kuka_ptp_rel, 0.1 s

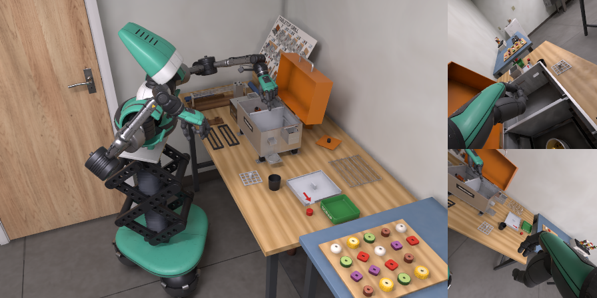R joints 99 106 -37 121 118 -95 7, 309 -366 399, 0 0 -100, 94 33 0, 34, tips 15 22 125, 24 71 125, 7 71 125, -10 40 66, -21 39 59. L joints 79 59 -53 97 100 -71 -27, 550 201 220, 6 -8 -99, -49 87 -10, 0, tips 33 -79 95, 28 -106 124, 5 -40 65, -10 -37 61, -22 -37 56. Torso joints 205. Base. Camera 596 -1640 1265, -12 81 -58, 99 12 -4

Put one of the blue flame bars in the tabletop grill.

L: PTP_REL {A1 -0.54, A2 1.94, A3 0.43, A4 1.20, A5 0.20, A6 0.09, A7 1.06}
L: SET_ring({ring_x 0.0, ring_y -0.2, ring_z -1.0})
